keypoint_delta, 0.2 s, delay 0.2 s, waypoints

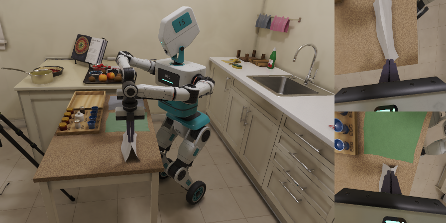R -190 619 1184, 0 100 0, 99 0 17, 2. L -150 619 950, -1 100 0, 99 0 17, 2. Base. Camera 744, 2 44 90, 100 -4 0

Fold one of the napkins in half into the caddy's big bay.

R497470517505500502496500500 L507470520496500499505500500 B500500500
